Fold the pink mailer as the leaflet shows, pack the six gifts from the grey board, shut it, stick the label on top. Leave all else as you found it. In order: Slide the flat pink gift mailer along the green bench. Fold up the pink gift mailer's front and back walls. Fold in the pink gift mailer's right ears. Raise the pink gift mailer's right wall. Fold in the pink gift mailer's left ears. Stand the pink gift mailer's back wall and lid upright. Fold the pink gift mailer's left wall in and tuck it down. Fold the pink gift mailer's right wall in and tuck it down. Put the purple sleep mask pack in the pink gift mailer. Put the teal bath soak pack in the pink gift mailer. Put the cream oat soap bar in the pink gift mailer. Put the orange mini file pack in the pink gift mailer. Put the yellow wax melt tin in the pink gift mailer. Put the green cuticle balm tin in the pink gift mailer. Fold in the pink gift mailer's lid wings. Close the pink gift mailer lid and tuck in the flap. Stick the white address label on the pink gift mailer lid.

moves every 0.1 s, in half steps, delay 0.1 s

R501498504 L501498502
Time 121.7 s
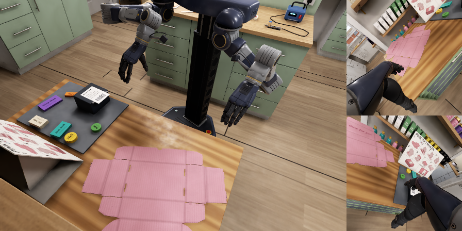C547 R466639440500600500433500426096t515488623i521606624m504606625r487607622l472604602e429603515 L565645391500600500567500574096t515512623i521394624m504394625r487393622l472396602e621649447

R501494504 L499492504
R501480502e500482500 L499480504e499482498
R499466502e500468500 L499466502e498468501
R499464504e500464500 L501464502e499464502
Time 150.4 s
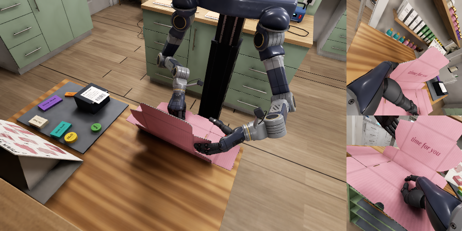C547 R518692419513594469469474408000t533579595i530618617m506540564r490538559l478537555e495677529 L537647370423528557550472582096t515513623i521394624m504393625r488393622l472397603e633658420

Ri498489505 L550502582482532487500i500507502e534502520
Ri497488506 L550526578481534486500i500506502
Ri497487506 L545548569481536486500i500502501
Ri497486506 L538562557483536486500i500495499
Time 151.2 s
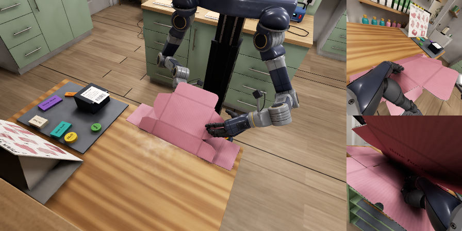C547 R518691418513594469469474409000t533579595i530617618m506540564r490538559l478537555e495677529 L555662396458556571577480561096t515513623i521395624m504394625r490392621l472397603e642662429

Ri496481507 L498504501501502497500r496503501
Ri496478507
Ri496477507 L499504498r496503501
Ri496476507 L495496496506496499500r495504501
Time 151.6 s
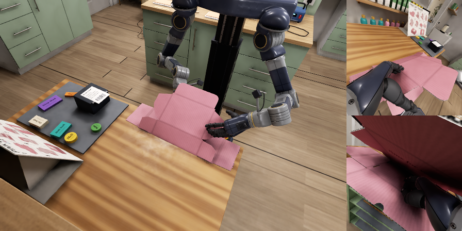C547 R518691418513594469469474409000t533579595i530615619m506540564r490538559l478537555e495677529 L556662396459557571578481560096t515513623i521394624m504394625r490392621l472397603e642661429

L490482490510490501500e504492491
Ri496476507 L482460476515480506500r495503502
Ri495475507 L471442459518472508500
Ri495474507 L464438442520466512500
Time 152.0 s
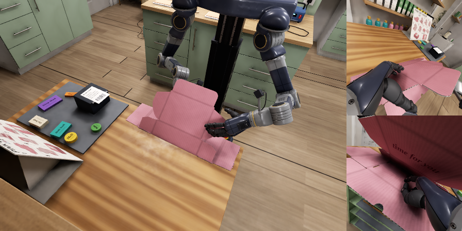C547 R518691418513594468469474409000t533579595i530614619m506540564r490538559l478537555e495677529 L552656392450550571572479566096t515513623i521394624m504394625r485394622l472397603e642660428

Ri495473507 L463448429519466514500r499501500
Ri495472507 L483468416518468515500
Ri495471507 L514488405514472513500r500501500e496486484
Ri495471507 L543502412507486508500r501499500e505478481
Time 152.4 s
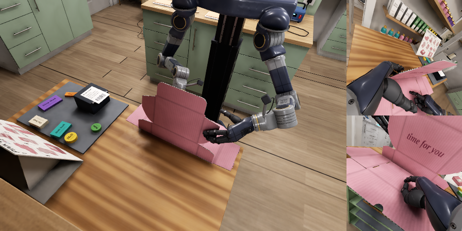C547 R518691418513594468469473409000t533579595i529613620m506540564r490538559l478537555e495677529 L547646375430535562557475578096t515513623i521394624m504394625r485395622l472397603e639658422

Ri495471507 L563510428494506501500r502499499
Ri495470507 L559514458478526494500r502499499
L543516490465544487500
Ri496470506 L525516511459556484500r501499500
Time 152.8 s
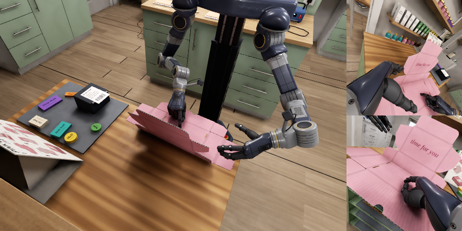C547 R518691418513594468469473409000t533579595i529612621m506540564r490538559l478537555e495677529 L559649363437541566565481574096t515513623i521394624m504394625r487394621l472397603e639651416

L514516524455560481500
Ri496469506 L502516533454560482500e486460471
Ri495469506 L495518537453558485500e487468477
Ri495469506 L481524540451558490500e483484486
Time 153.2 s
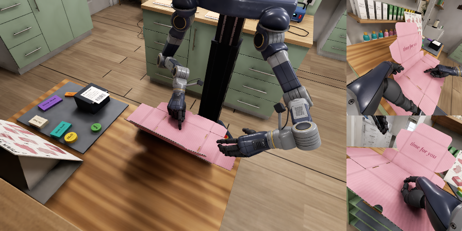C547 R518691418513594468469473409000t533579595i529612621m506540564r490538559l478537555e495677529 L563654368475570567590491543096t515513623i521394624m504394625r487393622l472397603e636641408

Ri495468506 L463530545448556497500e482498492
L443538550446554502500
L425544555445554508500
Ri495467505 L416548555448552513500
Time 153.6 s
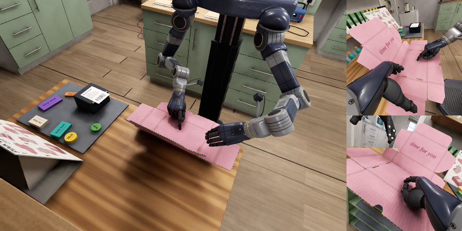C547 R518691418513594468469473409000t533579595i529612621m506540564r490538559l478537555e495677529 L555662377500592538600499503096t515513623i521394624m504394625r487393622l472397603e633640407

L415552554449550515500
Ri494467505 L426558548455542514500e476526511
Ri494467505 L443562538466534509500
R501526511 L463560525479522507500
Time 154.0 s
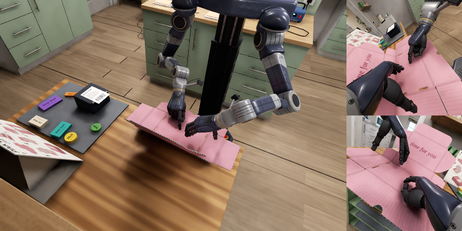C547 R518690418513594468469473409000t533579595i529611621m506540564r490538559l478537555e496677528 L537675386498600503594503467096t515513623i521394624m504394625r487393622l472397603e626647409

R501520511 L480554513487512505500
R502502515514496501500 L492544507
R502478520512492505500 L499530503
R499468528508480514500i496474503 L503528501t500498501
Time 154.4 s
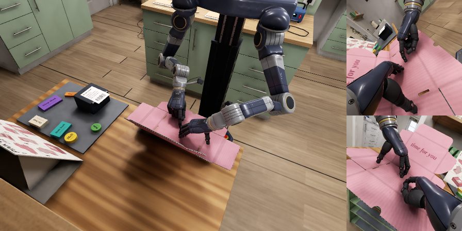C547 R518688419513595470471475408000t533579595i527599624m506540564r490538559l478537555e496677528 L533684389494600494591503459096t515514622i521394624m504394625r487393622l472397603e624652412

R495468537503462526500i497481500e449482512 L502528499501500497500
R492472548497450536500t500500499i502509500e407458531 Lm500499501
R493484554494442542500i504519499e383430544 Lt501496501
R494494556493438545500i504520498e380408548 Lt500495502m499498502
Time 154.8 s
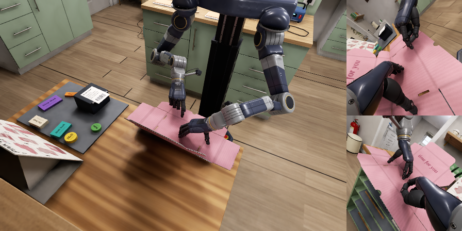C547 R517682428500596471505471404000t533577595i525586626m506540564r490538559l478537555e485673531 L533684389493600494591503459096t515515622i521394624m504395624r487393622l472397603e624652412

R494496558492438543500i502513497e390392545
R494496558492438543500i501510497e400378537 Lt500494502
R494496556494438542500i501508497 Lt501493502m499497501
R493498545494448535500 Lm499497501
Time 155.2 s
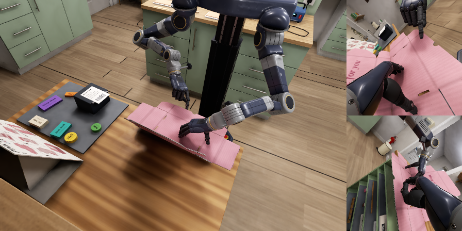C547 R515680441483590460558476422000t533578595i528606623m506540564r490538559l478537555e461650540 L533684389493600494591504459096t515515622i521394624m504395625r487393622l472397603e624652412

R495500532496464525500 Lt501492502
R496500518499480514500 Lt501492503
R498500505500492504500 Lt501491503m499497501
hold
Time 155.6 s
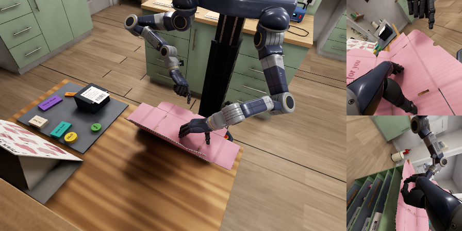C547 R514679447479586453578486439000t533578595i528609621m506540564r490538559l478537555e451630542 L533684389493600493591503459096t515514622i521394624m504394625r487393622l472397603e624652412

R499502498500500500500 Lm499497501
Lt501491502
hold
R501510497500502500500 Lt501490503m499497501
R507522496500506500500 Lt501490503
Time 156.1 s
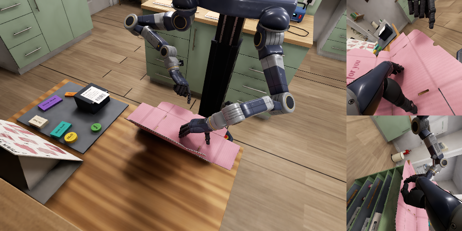C547 R514679447479586453578486439000t533578595i528609621m506540564r490538559l478537555e451629542 L533684389493600493591503459096t515514622i521394624m504394625r487393622l472397603e624652412

R508538493500510500500
R507554492502508499500 Lt501490503
R500554488502504499500 Lt501489503m498497501
R494540485500502500500 Lt501490502
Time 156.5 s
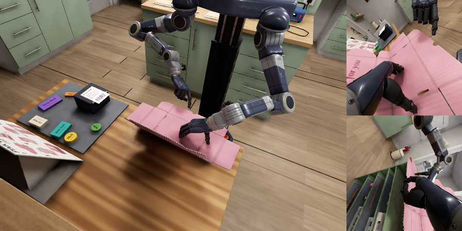C547 R515688446476586454575486435000t533578595i528609621m506540564r490538559l478537555e457640544 L533684389493600493591503459096t515513623i521394624m504393625r487393622l472397603e624652412

R489520483
R488502482 Lt501491502
R490488483 Lt501491502
R494482490 Lt501493502
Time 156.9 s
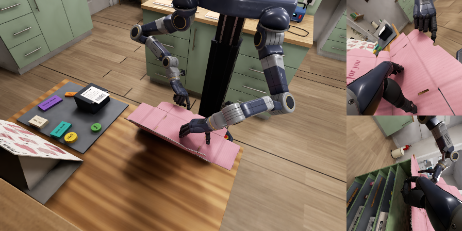C547 R514692443476586454574486434000t533578595i528609621m506540564r490538559l478537555e457643542 L533684389493600493591503459096t515513622i521394624m504393626r487393622l472397603e624652412

R495472491 Lt500494501
R493462488
R488456482 Lm498498500
R485452474i498501500
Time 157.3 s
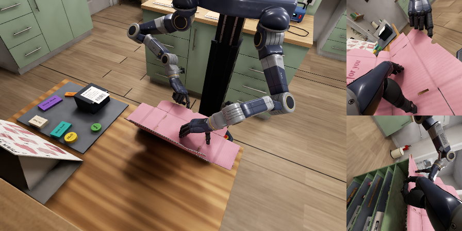C547 R513687441476586455574486434000t533578595i530608622m506540564r490538559l478537555e454639538 L533684389494600493591503459096t515513622i521394624m503393626r487393622l472397603e624652412

R481452465504500495500 Lm500499500
R476458456509500491500i497503499
R472470449513498486500i496505499 Lm501500501
R470484450520498482500 Lt501495501m502500501
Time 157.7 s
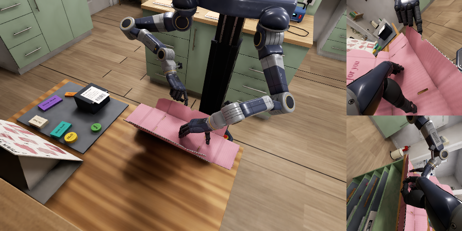C547 R509677435479588458575487435000t533578595i531607622m506540564r490538559l478537555e446626528 L533684388494600493591502459096t515513622i521394624m502392625r487393622l472397603e624652412

R469492449522498481500i495505499
R469500449520500482500e497408437 Lm502500501
R467506449518502483500i495502499e502484462 Lm502500501
R470512455515502485500e498540480 Lm502501501
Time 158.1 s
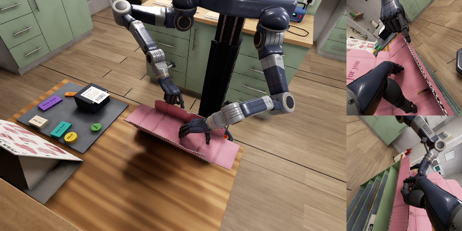C547 R504675426492595471575487436000t533578595i530611621m506540564r490538559l478537555e443601513 L533684388494600493591502459096t515513622i521394624m503392625r487393622l472397603e624652412

R476516461512502489500
R478518469508502493500i495502499 Lm503501501
R489512483503502496500i495501500
R497500499498504501500i496500500 Lm502501502
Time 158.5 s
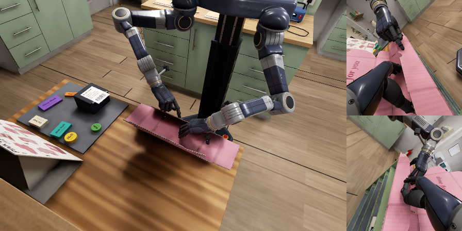C547 R500677419501598480575486435000t533578595i529612620m506540564r490538559l478537555e443610509 L533684388494600493591502460096t516513622i521394624m503393625r487393622l472397603e624652412

R506488519493504508500i497499500 Lt499495501m502502502
R515482540489506513500e499430519
R520482557491510512500i498497501
R516482571497512506500i499497501e503462551
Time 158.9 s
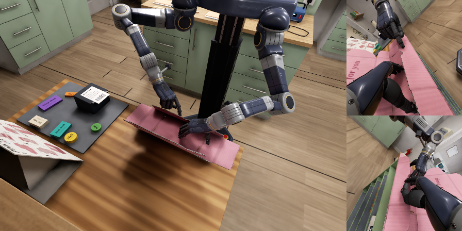C547 R502675423496597475574486434000t533578595i527613620m506540564r490538559l478537555e443603511 L533684388494600493591503460096t516513622i521394624m504393625r487393622l472397603e624652412

R501478577508516498500i500496501e506484572
R479472573519522489500i500497501e512472580 Lm502503501
R458468560526524481500i502499501e515484590 Lt498495501
R447464548528522476500i503501500e519508588
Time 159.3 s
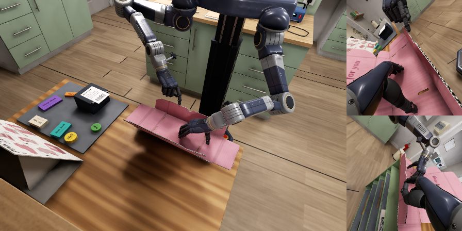C547 R502670439493598480565489425000t533578595i526609621m506540564r490538559l478537555e444595526 L533684388494600493591503460096t516513622i521394624m504393625r487393622l472397603e624652412

R429466533529524470500
R405474514532530459500 Lt498494501
R387486494532534450500
R380502477530536447500e490550483 Lm503503502
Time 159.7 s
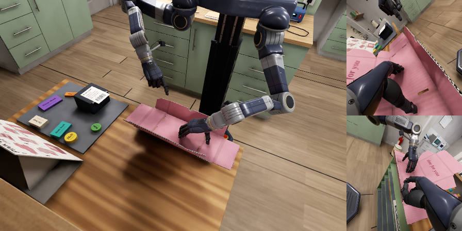C547 R486663448515599501547494412000t533578595i529610621m506540564r490538559l478537555e447600542 L533684388494600493592502460096t515513622i521394624m504393625r487393622l472397603e624652412

R395512471524532452500e487538464
R424512474516522466500 Lm503504502
R456508483510514481500
R483504494505506493500
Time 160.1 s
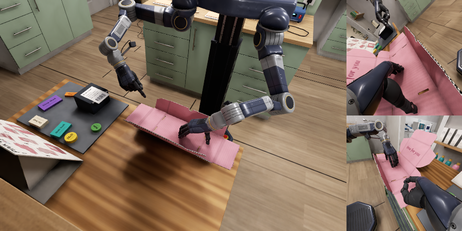C547 R465664443549587511524499403000t533578595i529610621m506540564r490538559l478537555e445609537 L532684388494600493592503460096t516514622i521394624m504393625r487393622l472397603e624652412

Lt497494501m502504502
hold
hold
R501500497
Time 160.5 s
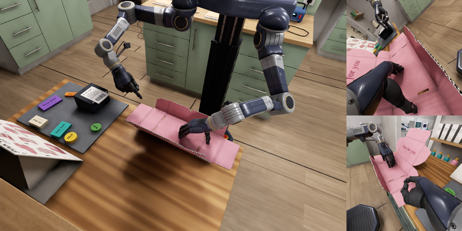C547 R463664443552585511521500402000t533578595i529610621m506540564r490538559l478537555e445610536 L532684388494600493592503460096t516513622i521394624m504393625r487393622l472397603e624652412

Lt497494501m502505502
hold
hold
hold
hold
Lt496494501
hold
hold
Lm502505502
hold
hold
Lm502506502
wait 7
Lm502506501
Lt496493501
hold
Lm502506502
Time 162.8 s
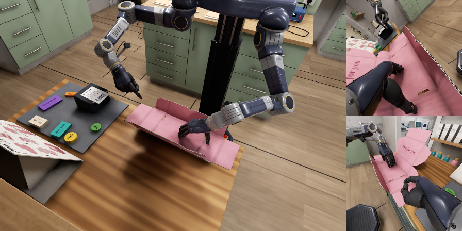C547 R463664443552585511521500402000t533578595i529610621m506540564r490538559l478537555e445610536 L532684388494600493592503460096t515514622i521394624m504393625r487393622l472397603e624652412

hold
R496508489501502497500
R484518472501504493500
R470534446503506485500e490536437
R456550421504508479500e492546406
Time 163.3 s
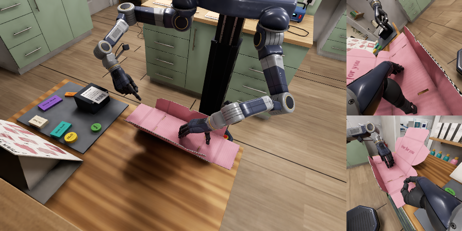C547 R462666440554583511520500402000t533578595i529610621m506540564r490538559l478537555e444612533 L533684388494600493592502460096t515514622i521394624m504393625r487393622l472397603e624652412

R454558409504510477500 Lm503507503
R463556408503510480500
R488546420502508487500
R514532435502504495500
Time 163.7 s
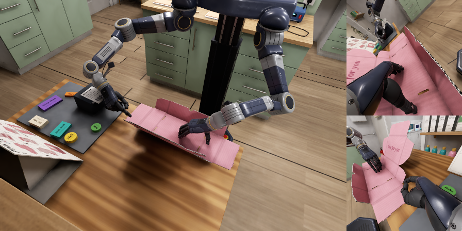C547 R453677421568573509513500401000t533578595i529610621m506540564r490538559l478537555e445624510 L532684388494600493592503460096t515514622i521394624m504393625r487393622l472397603e624652412

R530520451501502497500 Lm502507502
R543518462
R531504478
R514498492
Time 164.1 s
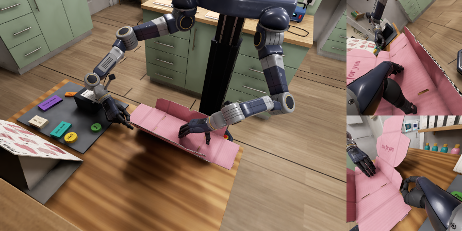C547 R459682410570571508511500401000t533578595i529610621m506540564r490538559l478537555e448628499 L532684388494600493592503460096t515514622i521394624m504393625r487393622l472397603e624652412

hold
R500498500
hold
R502500499
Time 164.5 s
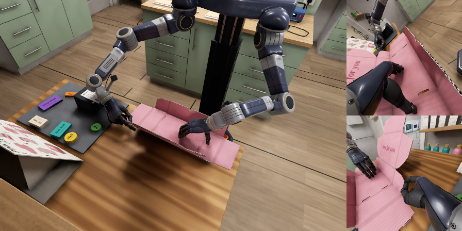C547 R460681409570571508511500401000t533578595i529610621m506540564r490538559l478537555e448629499 L532684388494600493592503460096t515514622i521394624m504393625r487393622l472397603e624652412

R511496503
R521492509
R529488523 Lm503508501
R536482537
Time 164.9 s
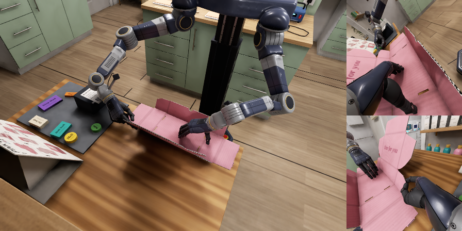C547 R463680411570571508511500401000t533578595i529610621m506540564r490538559l478537555e447628502 L532684388494600493592503460096t515514622i521394624m504393625r487393622l472397603e624652412

R546482538
R556486531e495492544 Lt495493501
R561490512i501498501e496490523
R561490491
